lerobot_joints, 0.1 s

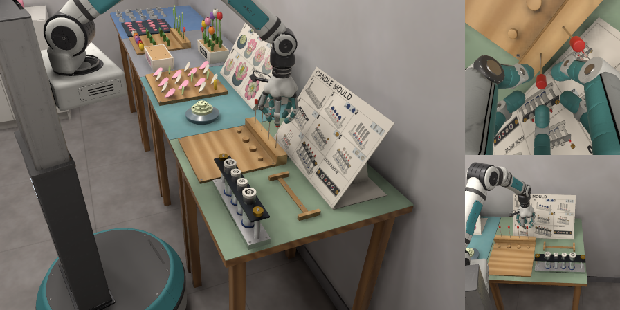R joints 31 48 85 0 47 -4, 586 -315 150, 0 0 -100, 89 -46 0, 41, tips 0 -28 147, 27 -9 147, 17 23 146, -17 23 147, -27 -9 147. Torso joints 785. Camera -177 -1219 799, 45 69 -56, 84 -54 0
{"j1.pos": 31.0, "j2.pos": 48.1, "j3.pos": 84.7, "j4.pos": 0.1, "j5.pos": 47.2, "j6.pos": -3.8, "grip.pos": 26, "thumb_x.pos": 0.0, "thumb_y.pos": -28.1, "thumb_z.pos": 146.6, "index_x.pos": 27.4, "index_y.pos": -9.2, "index_z.pos": 146.9, "middle_x.pos": 16.9, "middle_y.pos": 22.9, "middle_z.pos": 146.3, "ring_x.pos": -17.3, "ring_y.pos": 23.3, "ring_z.pos": 146.6, "little_x.pos": -27.1, "little_y.pos": -8.8, "little_z.pos": 147.0, "t1.pos": 784.9}

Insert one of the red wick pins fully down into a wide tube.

{"j1.pos": 31.1, "j2.pos": 49.4, "j3.pos": 84.4, "j4.pos": 0.1, "j5.pos": 46.3, "j6.pos": -4.4, "grip.pos": 22, "thumb_x.pos": 0.0, "thumb_y.pos": -23.1, "thumb_z.pos": 146.6, "index_x.pos": 22.4, "index_y.pos": -7.2, "index_z.pos": 146.0, "middle_x.pos": 13.9, "middle_y.pos": 19.9, "middle_z.pos": 146.3, "ring_x.pos": -14.3, "ring_y.pos": 19.3, "ring_z.pos": 146.6, "little_x.pos": -21.1, "little_y.pos": -6.8, "little_z.pos": 146.0, "t1.pos": 784.9}
